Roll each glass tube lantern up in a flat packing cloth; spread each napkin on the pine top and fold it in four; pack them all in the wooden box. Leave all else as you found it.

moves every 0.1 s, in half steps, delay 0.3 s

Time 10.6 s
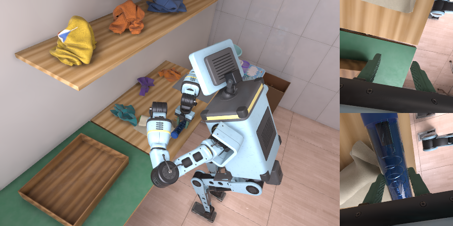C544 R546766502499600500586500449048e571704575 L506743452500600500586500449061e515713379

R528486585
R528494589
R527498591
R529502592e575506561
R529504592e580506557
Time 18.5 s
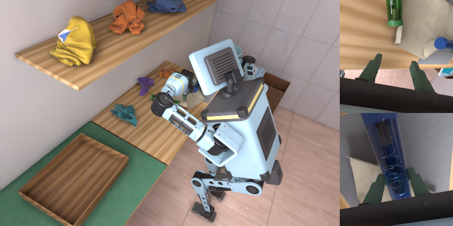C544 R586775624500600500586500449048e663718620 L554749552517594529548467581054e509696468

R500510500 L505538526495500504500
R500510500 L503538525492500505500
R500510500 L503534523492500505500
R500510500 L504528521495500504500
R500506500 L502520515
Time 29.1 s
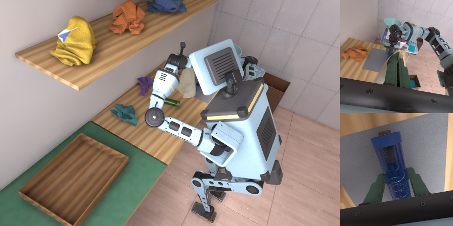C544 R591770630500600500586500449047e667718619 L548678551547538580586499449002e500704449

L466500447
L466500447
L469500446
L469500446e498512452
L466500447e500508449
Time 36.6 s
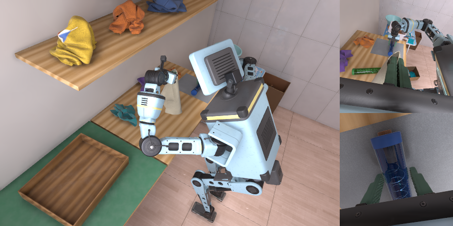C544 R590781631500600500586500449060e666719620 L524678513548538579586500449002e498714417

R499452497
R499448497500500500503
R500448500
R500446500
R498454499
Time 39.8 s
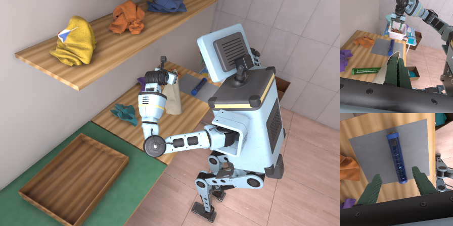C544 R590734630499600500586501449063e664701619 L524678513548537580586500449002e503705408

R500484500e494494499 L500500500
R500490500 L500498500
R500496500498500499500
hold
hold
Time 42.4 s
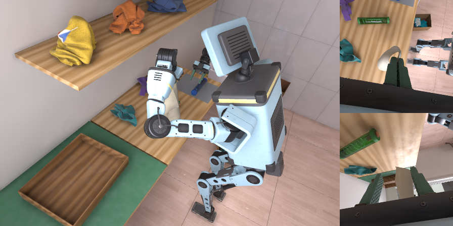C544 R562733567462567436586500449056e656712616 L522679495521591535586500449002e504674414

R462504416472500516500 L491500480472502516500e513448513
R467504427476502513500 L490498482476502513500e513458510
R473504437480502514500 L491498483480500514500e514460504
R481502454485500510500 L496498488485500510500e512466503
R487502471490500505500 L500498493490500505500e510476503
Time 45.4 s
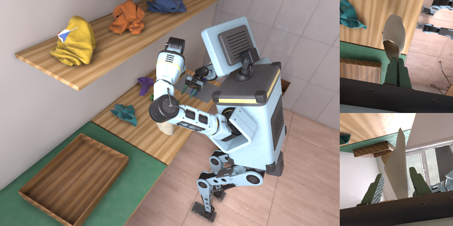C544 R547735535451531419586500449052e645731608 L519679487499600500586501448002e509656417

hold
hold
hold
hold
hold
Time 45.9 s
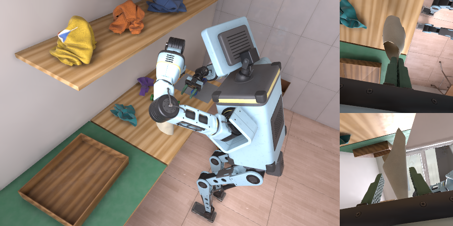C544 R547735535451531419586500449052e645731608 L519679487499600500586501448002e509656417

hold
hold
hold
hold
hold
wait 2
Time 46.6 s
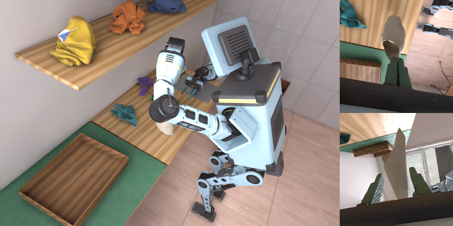C544 R547735535451531419586500449052e645731608 L519679487499600500586501448002e509656417

hold
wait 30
L500500500500498500500
R499500497 L500500500500494500500e505490496
R499500495500502500500 L498500499500490500500e510482492
R500498493 L498500499500488500500e509484493
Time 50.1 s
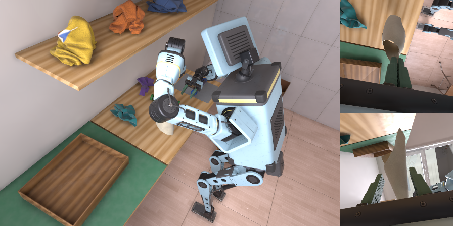C544 R547735535451531419586500449052e645731608 L519679487499600500586501448002e509656417

R501496491 L500500500500484500500
R501496491499502502500 L500500500500478500500
R499496490 L499500502500474500500
R500494488497502501500 L498498499500472500500
R499494486497504501500 L498498499500468500500
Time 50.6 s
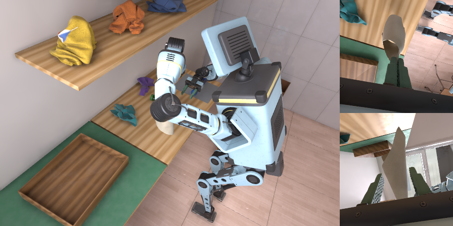C544 R547734533450531419585500448052e644731608 L519679487500600500591500459002e510653416

R500494484 L498500499500464500500e507490492
R500494484499504502500 L497502501500464500500
R499494486499504502500e496494502 L497500501502464501500
R500494484499504502500 L500500500500464500500
R499492486499504502500 L500500500500464500500
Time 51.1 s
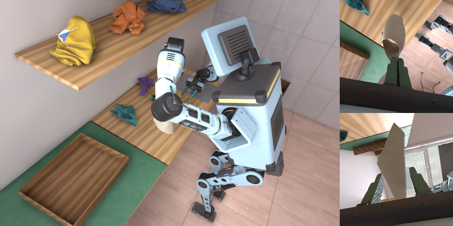C544 R547733530448530420584500445052e644732608 L518679487500600500599500488002e511651415

R500494484497504501500 L498500499500464500500
R500494484 L498498499500464500500
R500494484497502501500 L498500499500464500500
R499494486499504502500 L498500499500464500500
R499494486499504502500 L498500499500464500500
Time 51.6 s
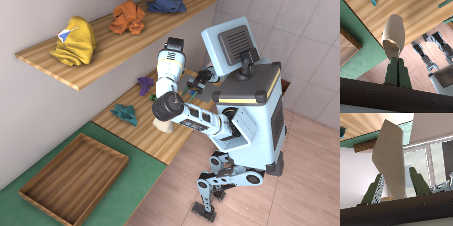C544 R547731526444527422582500442052e643731608 L518679487500600500598500522002e512650414

R499494486500504500497 L500500500500464500500
R499494486498504499500 L499500502500464500500
R500494484497504501500 L497500501500464500500
R500494484 L498500499500464500500
R499492486499504502500 L498500499500462500500
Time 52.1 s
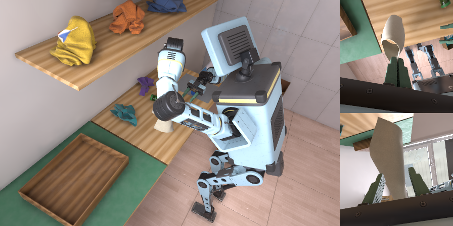C544 R547729522442527423580500440049e641732607 L518679487500600500585500553002e513648413

R499494486499504502500 L498500499500464500500
R500494484499504502500 L498500499500464500500
R499494483 L500498500500464500500
R498494485499502502500 L500498500500464500500e509486496
R499494486499504502500 L498500499500464500500
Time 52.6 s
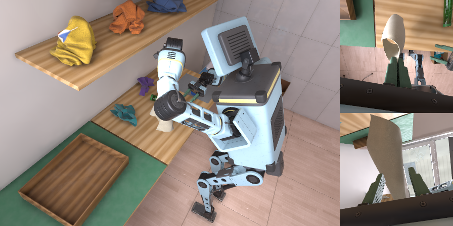C544 R547728517439525425578500437049e639735605 L517680487500600500562500579002e514647413

R502494485497504501497 L497500501500464500500
R500494484 L498500499500464500500
R498494485499502502500e489510491 L498500499499464502500
R499494486499504502500e490510489 L498500499499464502500
R500494484 L500500500500464500500e500502500
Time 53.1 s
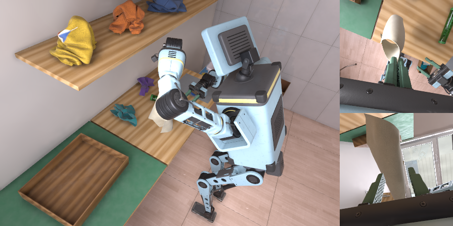C544 R547726513437523426576500435046e637739602 L517679487500600500532500595002e516645412

R500494484499504502500 L500500500500464500500e493510500
R500494484499504502500 L498500499500464500500e492512502
R500494484499504502497 L497500501500464500500
R499494486 L497502501500464500500
R499492486497502501500 L498500499500464500500
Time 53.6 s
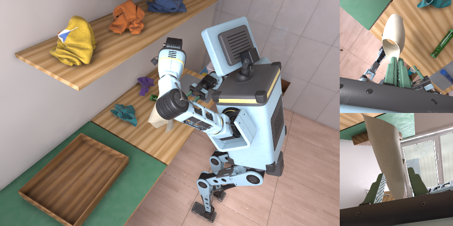C544 R546724508434521428574501432046e633743598 L516679487500600500494500600002e515645412

R499492486497504501500 L498500499500464500500
R500494484499504502500 L498500499500464500500e498502499
R499494486499504502500 L500500500500464500500e495508501
R499494486 L498500499500466500500
R501496487500502500497 L498500499500470500500
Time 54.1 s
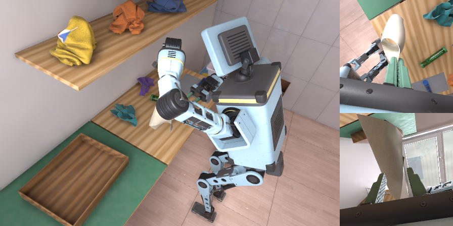C544 R546723504432520430572500430043e631747594 L516679487500600500464500593002e516644412

R500494488499502502500 L500498500500474500500
R499496490 L500500500499478502500
R500496493499502502500 L499500502499480502500
R500498493 L500500500500484500500
R500498496 L500500500500490500500
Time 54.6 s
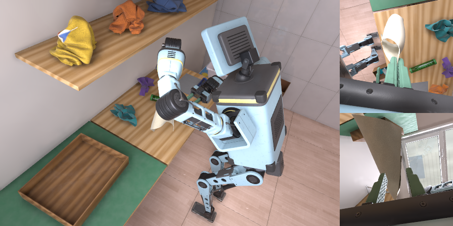C544 R546721501430518431570500429040e628751588 L516679487500600500438500578002e516645412

R500500496 L498500499500494500500
L500500500500496500500
L500500500
hold
hold
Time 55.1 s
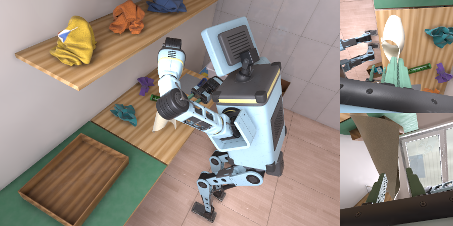C544 R546721499429518431570501428040e628752587 L515679487500600500431500572002e516644412

hold
hold
hold
hold
hold
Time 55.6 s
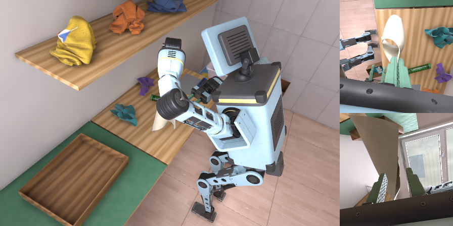C544 R546721499429518431570500428040e628752587 L515679487500600500431500572002e516644412

hold
hold
hold
hold
hold
hold
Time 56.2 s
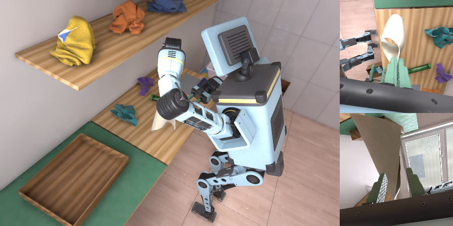C544 R546721499429518431570501428040e628752587 L515679487500600500431500572002e516644412

hold
hold
hold
hold
hold
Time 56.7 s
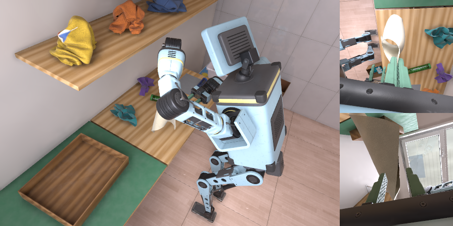C544 R546721499429518431570501428040e628752587 L515679487500600500431500572002e516644412

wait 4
R498498499501502498500 L500500500500498500500
R498496496 L498500499500496500500
R496494495501504498500 L498500499500494500500
R494492494502504497500 L497500498500492500500
R493488489502504497500 L497500498500490500500
R489486487503506495500 L495500497500488500500
R489486484506508494500 L495500497500486500500
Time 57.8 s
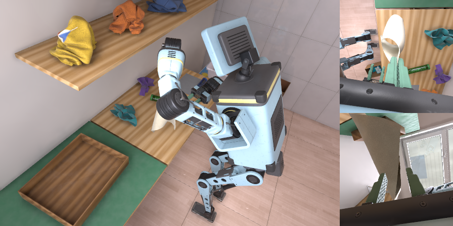C544 R546720499428519433568500427040e626753585 L515679487500600500428500570002e516644412

R489484484506510494500 L495500497500484500500
R489482484504510493500 L495500497500484500500
R487482483504508493497 L496498495500484500500
R487484483504508493500 L496498495500484500500
R487482483506508494500 L495500497500484500500
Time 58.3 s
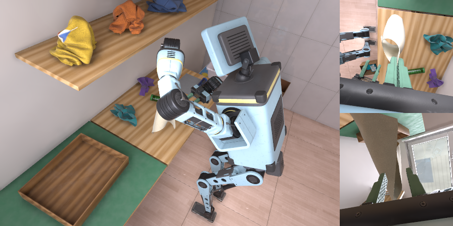C544 R543716495425525439563500422040e616753578 L514680486500600500420500560002e517644411

R489484484506508494500 L493500496500484500500
R489482484504510493500 L493500496502484501500
R490482482504510493500 L495500497500484500500
R488482481506508494500 L495500497500484500500
R488486486506508494500 L495500497500484500500
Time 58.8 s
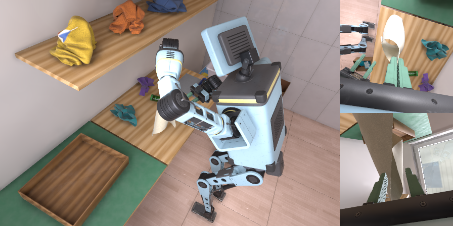C544 R539711490422533447556499417037e601749568 L512679485500600501411500546002e517644410

R491486488503508495500 L495500497500486500500
R493488489503506495500 L497500498500490500500e507492497
R495490490502504497500 L498500499500492500500
R497494493502502497500 L500500500500494500500
R497496498501502498500 L498500499500496500500
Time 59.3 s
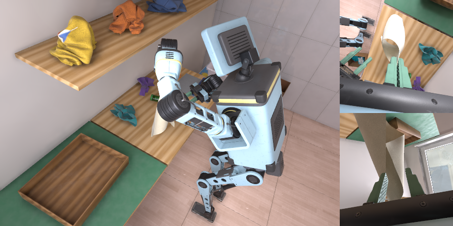C544 R537707486420539454550500414037e592744562 L511679484500600500406500535002e517644409

hold
hold
R501500498
hold
hold
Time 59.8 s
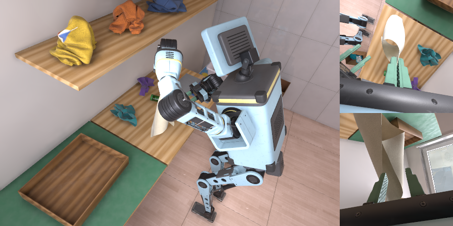C544 R536706485420541456549500413037e589742559 L511679484500600501405500531002e518643409

hold
hold
hold
hold
hold
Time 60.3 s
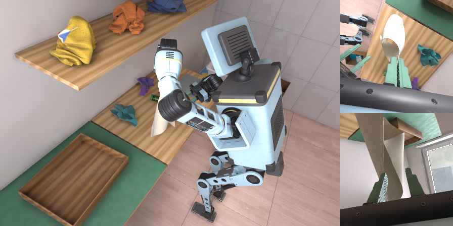C544 R536705485420541456549500413037e588742559 L511679484500600501405500531002e518643409

hold
hold
hold
hold
hold
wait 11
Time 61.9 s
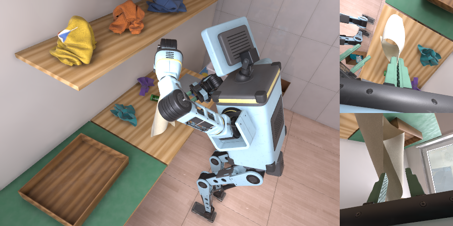C544 R536706485420541456549500413037e588742559 L511679484500600500405500531002e518643409

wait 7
R495502497
R489504496
R484506492
R479508488
R474510485
R472510485
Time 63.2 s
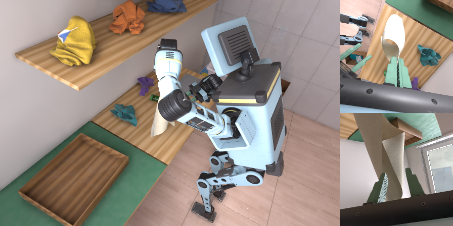C544 R535706484420541456549500413037e588742558 L511679484500600500405500531002e518643409

R472510485
R474510485
R474510485
R474512485
R478514489
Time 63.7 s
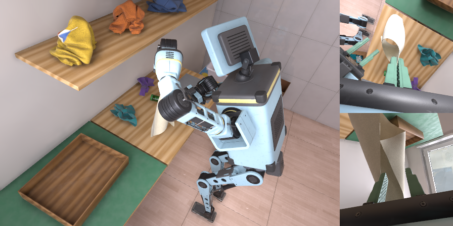C544 R528708480420541456549500413037e588742556 L511679484500600500405500531002e518643409

R486516492
R491520495
R497524498
R499524502
R501524503
